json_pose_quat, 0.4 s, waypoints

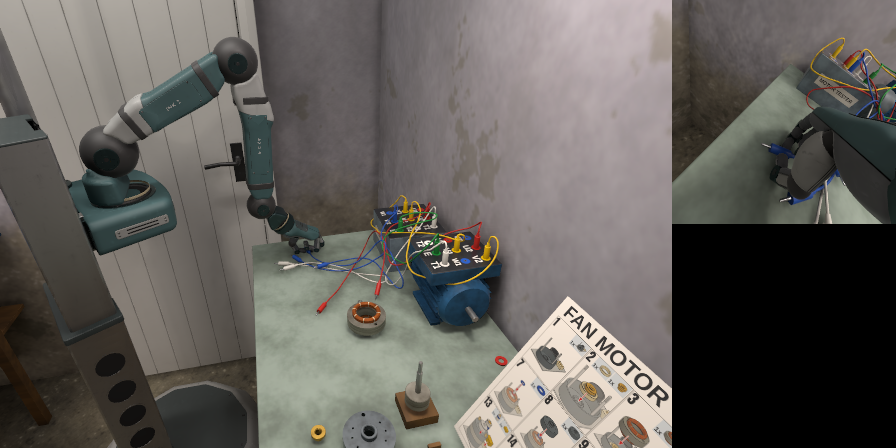R 471 -141 -5, 10 13 -99, 83 -56 0, 1, tips 18 36 105, 18 59 107, 6 44 66. Base. Camera -112 -967 657, 56 67 -49, 75 -66 -3
{"arm": {"position": [0.471, -0.141, -0.005], "rotation": [0.036, -0.881, -0.466, -0.073], "gripper": 0.001, "thumb": [0.018, 0.036, 0.105], "index": [0.018, 0.059, 0.107], "middle": [0.006, 0.044, 0.066]}, "base": [0.000, 0.000, 0.000]}

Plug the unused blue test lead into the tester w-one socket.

{"arm": {"position": [0.472, -0.140, -0.006], "rotation": [0.061, -0.917, -0.359, -0.164], "gripper": 0.000, "thumb": [0.018, 0.037, 0.105], "index": [0.018, 0.058, 0.107]}}
